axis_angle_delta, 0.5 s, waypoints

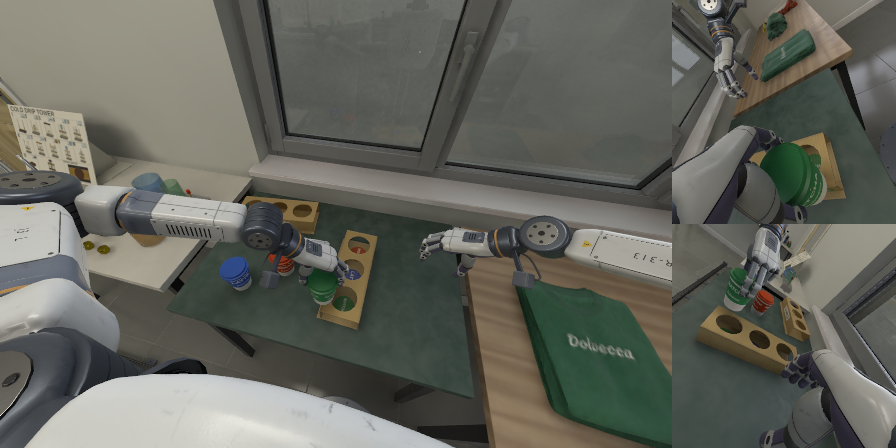R 506 -149 895, 3 13 -99, 26 96 14, 73, tips 15 3 125, 21 91 126, 4 91 125, -13 91 122, -27 93 108. L 381 133 883, -1 0 -100, -35 94 1, 70, tips 15 -5 125, 23 -92 126, 6 -88 125, -10 -42 56, -22 -41 51. Base. Camera 127 22 1397, 65 19 -74, 28 -96 0

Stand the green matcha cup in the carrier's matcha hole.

right position: -0.1 0.0 0.0; rotation: 0.97 -0.24 -0.09 0.1; gripper: 7.2; thumb: 0.0 0.0 0.0; index: 0.0 0.0 0.0; ring: 0.0 0.0 -0.1; little: 0.0 0.0 0.0
left position: 1.8 -5.6 -1.5; rotation: -0.23 -0.07 -0.97 2.1; gripper: 5.5; thumb: 0.0 -1.2 0.0; index: 0.0 0.6 0.0; middle: 0.0 1.0 -0.1; ring: 0.0 -0.1 -0.1; little: 0.0 -0.1 -0.1
base: 0.0 0.0 0.0
